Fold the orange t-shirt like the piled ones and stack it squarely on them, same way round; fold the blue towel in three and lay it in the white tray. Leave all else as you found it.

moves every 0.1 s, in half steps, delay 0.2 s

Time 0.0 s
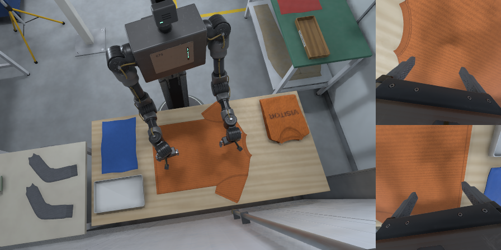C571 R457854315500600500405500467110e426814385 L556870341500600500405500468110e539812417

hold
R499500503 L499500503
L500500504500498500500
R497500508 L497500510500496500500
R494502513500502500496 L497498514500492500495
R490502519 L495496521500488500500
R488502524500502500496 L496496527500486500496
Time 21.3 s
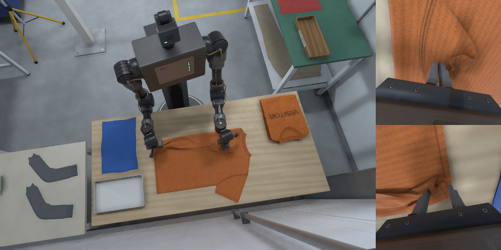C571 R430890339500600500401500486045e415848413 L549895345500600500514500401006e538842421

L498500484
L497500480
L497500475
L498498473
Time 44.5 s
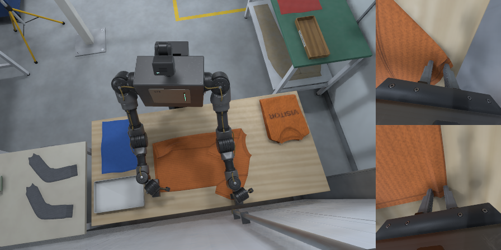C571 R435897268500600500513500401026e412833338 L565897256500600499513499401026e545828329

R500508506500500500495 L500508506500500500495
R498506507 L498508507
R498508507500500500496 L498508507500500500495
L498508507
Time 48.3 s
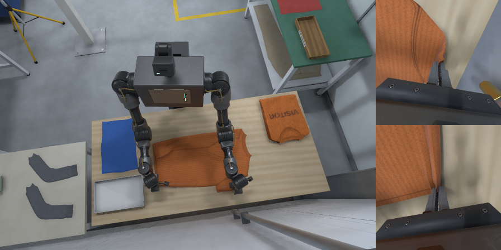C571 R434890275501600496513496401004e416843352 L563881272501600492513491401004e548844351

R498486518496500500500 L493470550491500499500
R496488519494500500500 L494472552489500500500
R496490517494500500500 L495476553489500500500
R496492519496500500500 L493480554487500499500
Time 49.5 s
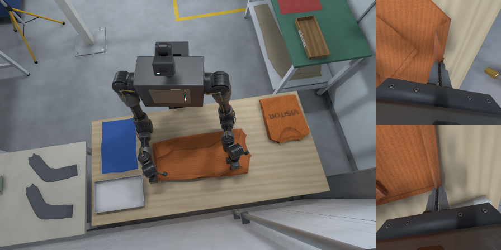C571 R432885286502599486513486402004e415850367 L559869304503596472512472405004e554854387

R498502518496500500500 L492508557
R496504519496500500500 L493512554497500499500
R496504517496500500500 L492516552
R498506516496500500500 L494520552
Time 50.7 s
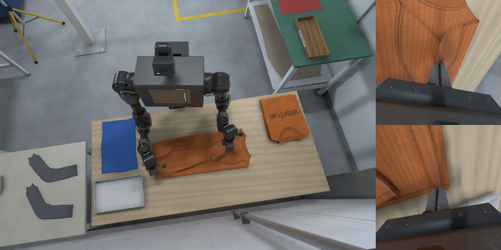C571 R431888296502597477512477403004e410855380 L555880334503595470512470405004e545853422

R499508509 L497528527504500500500
R497508508497500499500 L496524519504500500500
R498508505 L498522516504500500500
L498518511504500500500
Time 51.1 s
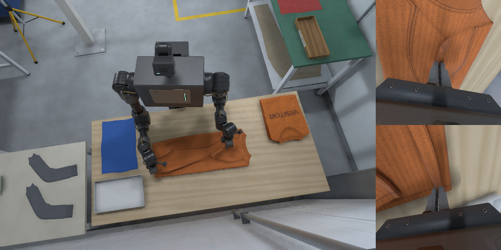C571 R430890298503597475512475404004e408855383 L555886340503596473513473405004e540852426

R499504503498500501500 L499512509
L498508507
L500506504502500499500
R500500500
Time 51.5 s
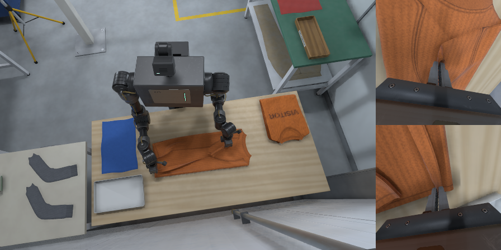C571 R430891298503597474512474404004e407856384 L554889342503597475513475404004e538852427

hold
hold
hold
R500500500
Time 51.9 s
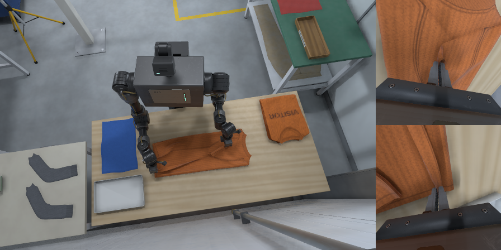C571 R430891298503597474512474404004e407856384 L554890342503597476513476404004e539852427

hold
hold
hold
hold
hold
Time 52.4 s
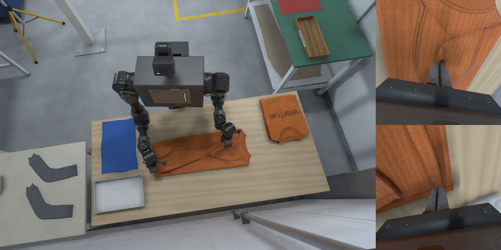C571 R430892298503597474512474404004e407856384 L554890342503597476513476404004e539852427

R500500500502500499500
L499500503503500501500
R500502500504500500500 L500500504
R499502503507500502500 L500502506504500500500
R499502503509500501500 L500502506504500500500
R501502502509500501500 L500502506506500500500
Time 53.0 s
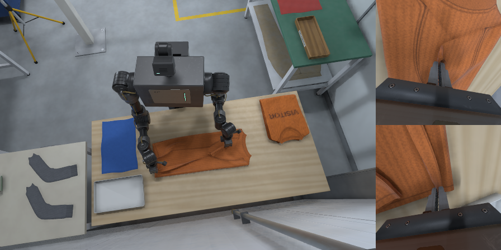C571 R430892298503597476512476404004e409855383 L554890343503597477513477404004e540852427

R500502500507500502500 L500500504504500500500
R500500500505500502510 L500500504504500500510
R499500503509500501508 L499498503503500501508
R498500505513500501509 L499494503504500500510
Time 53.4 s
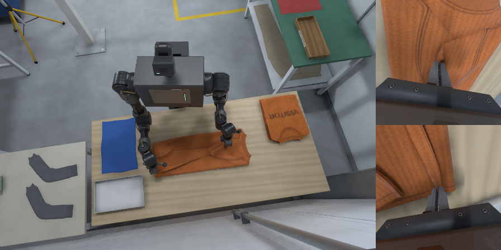C571 R430892299502598482513482403004e411855381 L554890344503598481513480403004e543851427

R498500507513500501500 L499492503505500502500
R499500509514500503512 L501492502505500502510
R499500509516500502500 L501492502504500500500
R498500507516500502506 L500492504504500500516
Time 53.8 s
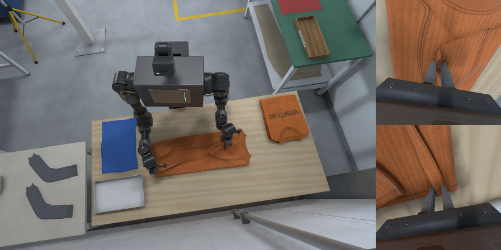C571 R430892300501599490513490401024e414854379 L554889344502599483513483402014e545851426

R498500507516500502500 L499492503504500500500
R500498506513500501500 L499492503504500500500
R500498504509500501500 L501496502504500500500
L501498502
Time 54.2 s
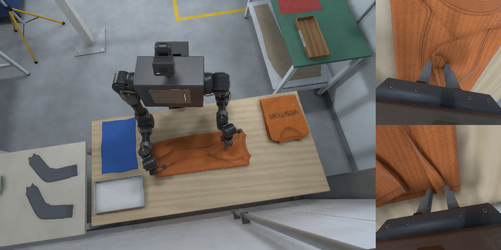C571 R430892301500600501513501401030e417852375 L554888345502599486513486402030e548851425

hold
hold
L499500496
R501498497 L499500492500500500496
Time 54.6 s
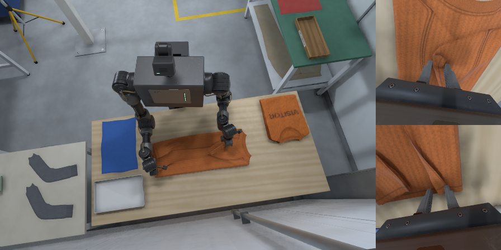C571 R430892302500600503513503401030e417852374 L554887345502599488513488402030e549851425

R500494496 L498498488
R502490493498500501500 L496496484503500501495
R503486490496500500500 L494498479
R505484490496500500497 L494498472504500500495
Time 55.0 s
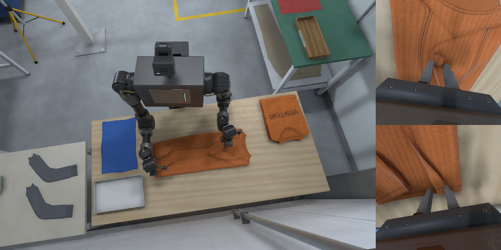C571 R430891301499600503513503401030e417852374 L553887343501599488513488402022e550852422

R506486487 L493498471
R505490485497500499492 L493500471504500500496
R505494481497500499500 L492502469504500500500
R505498481496500500494 L491504465504500500496
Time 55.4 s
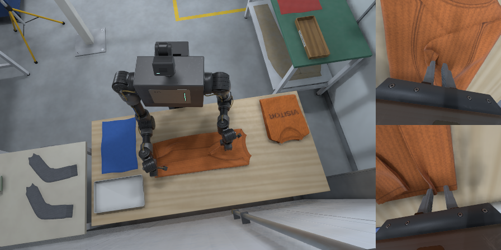C571 R431888299500600500513500401022e418851372 L552887337501600491513491401013e551853415

R507500478 L490506468504500500500
R506500476496500500494 L493508471
R506500476 L494510479503500501500
R507502480497500499500 L494514485
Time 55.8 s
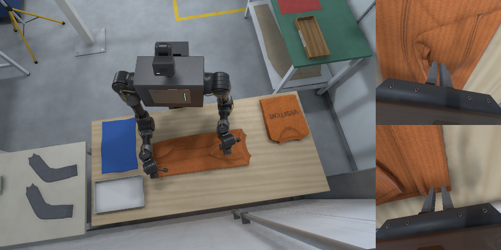C571 R432888294500600498513498401010e417850369 L551888331501600494513494401008e552855407

R506502483 L496518491
R504504488 L499522496
R501510491498500501500 L500520500
R500516496498500501503 L500514500
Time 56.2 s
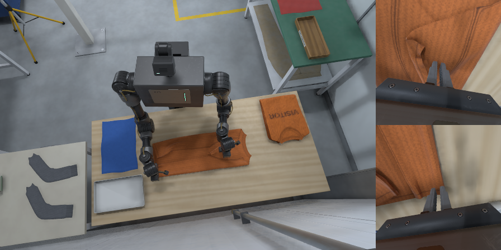C571 R433889291500600497513497401010e417849366 L550891329501600495513495401008e549855405

R499518498 L501506502
R499516498
R500512500500500500495 L501500508
R502508499 L500500511
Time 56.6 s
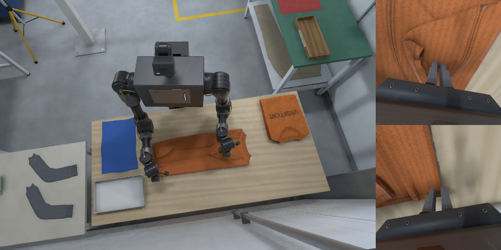C571 R433892290500600496513496401013e416850366 L550893329501600495513495401008e548855406

R501504502 L500500517
L501498519
R498500507500500500497 L502500523
R499500509 L501500525
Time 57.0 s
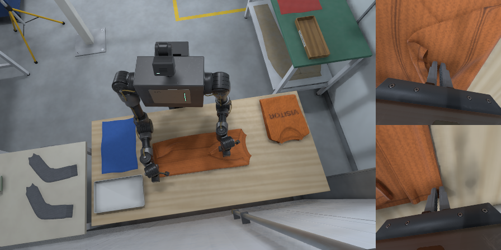C571 R433893290500600496513496401007e415850366 L550893332501600495513495401008e548855409

R499502513500500500508 L502500527
R498502516 L503500529
R496502519 L503500529
R495502519 L501500532
